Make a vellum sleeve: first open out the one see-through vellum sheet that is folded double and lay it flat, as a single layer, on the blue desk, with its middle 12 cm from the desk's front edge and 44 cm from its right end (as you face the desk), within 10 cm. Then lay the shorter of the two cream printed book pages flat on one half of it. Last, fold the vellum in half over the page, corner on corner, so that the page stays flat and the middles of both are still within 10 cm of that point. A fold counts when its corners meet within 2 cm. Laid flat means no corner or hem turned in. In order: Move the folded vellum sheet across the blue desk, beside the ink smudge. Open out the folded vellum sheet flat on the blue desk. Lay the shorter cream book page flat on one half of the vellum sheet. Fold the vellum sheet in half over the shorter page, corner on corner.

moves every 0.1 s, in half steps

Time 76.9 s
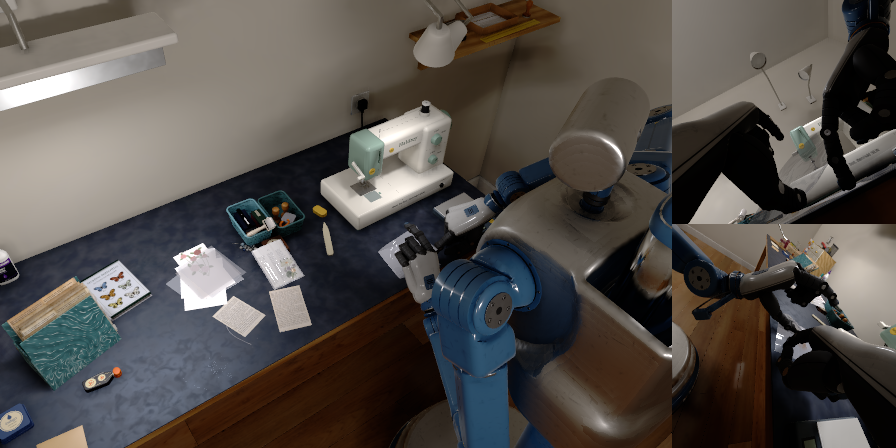C545 R600831554494600499402494483000t546610634i541657671m508557591r486553584l469554577e730722575 L557811545462514591505599487071t520498676i521373678m509438606r486443594l470445584e586811376

R501506499i500494503 L528462523t501497501
Ri499493503 L521442510e510498507
Ri499493503 L503428500e494500494
Ri499494503 L473424481t500499500e483498480
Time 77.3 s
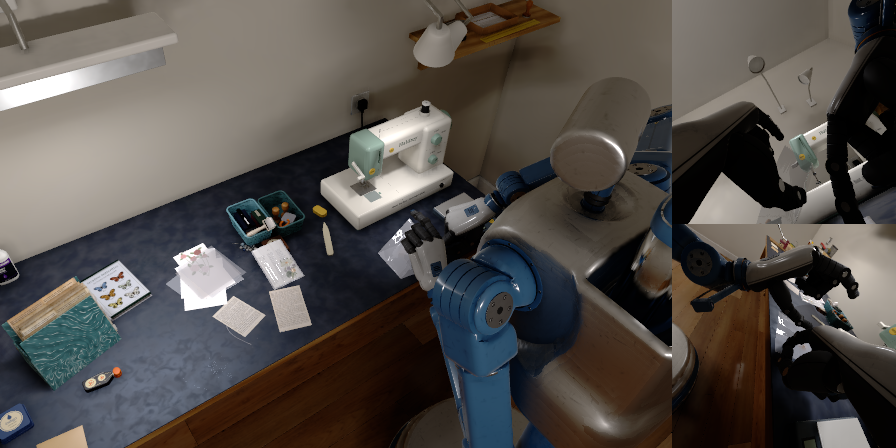C545 R600831554493600499402493483000t546610634i541656672m508557591r486553584l469554577e729722575 L561799548461514591505599487068t521495677i521373678m509438606r486443594l470445584e589811378

L454432467e482496470
L437448455e471496464
L428466452e461498460
L426488450e450496460
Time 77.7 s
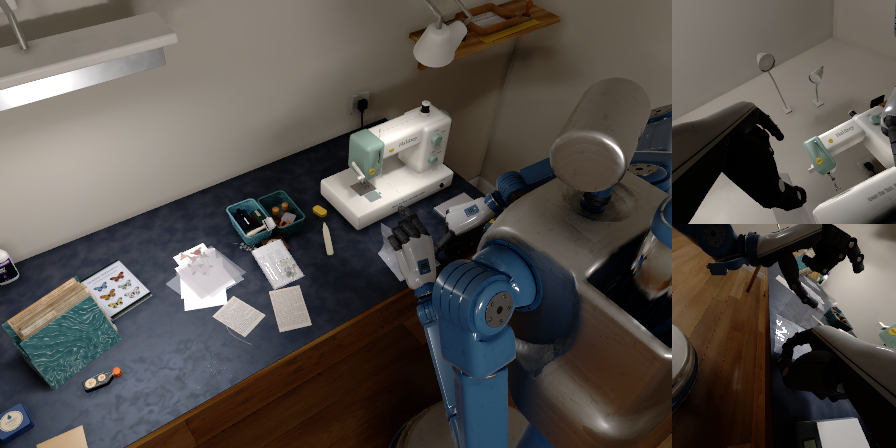C545 R600831554493600499402493483000t546610634i541656673m508557591r486553584l469554577e730722574 L548790540462515591505599487068t521494677i521373678m509438606r486443594l470445584e584810371

R504506499 L424506448e445494458
Ri499495501 L426528450e444494460
L433542454e447494465
L443558461e452494474
